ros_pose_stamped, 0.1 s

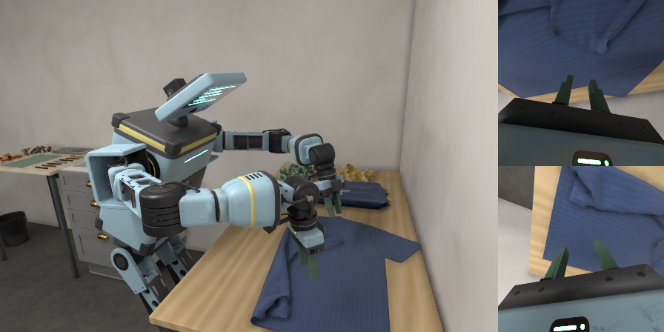R 600 -261 967, 9 6 -99, -56 83 0, 50. L 639 78 968, 26 -16 -95, 55 83 1, 30. Base. Camera 705 -948 1448, -33 90 -29, 94 33 -5
right_pose: {position: {x: 0.6000, y: -0.2608, z: 0.9675}, orientation: {x: -0.295, y: 0.954, z: 0.014, w: 0.054}}
right_gripper: {position: 0.0498}
left_pose: {position: {x: 0.6385, y: 0.0784, z: 0.9682}, orientation: {x: 0.287, y: 0.946, z: -0.037, w: 0.148}}
left_gripper: {position: 0.0302}
base: {forward: 0.0000, left: 0.0000, turn_left: 0.000}

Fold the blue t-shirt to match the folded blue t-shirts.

right_pose: {position: {x: 0.5913, y: -0.2650, z: 0.9625}, orientation: {x: -0.345, y: 0.938, z: 0.014, w: 0.041}}
right_gripper: {position: 0.0408}
left_pose: {position: {x: 0.6395, y: 0.0844, z: 0.9634}, orientation: {x: 0.337, y: 0.932, z: -0.038, w: 0.124}}
left_gripper: {position: 0.0422}
base: {forward: -0.0001, left: 0.0000, turn_left: 0.000}
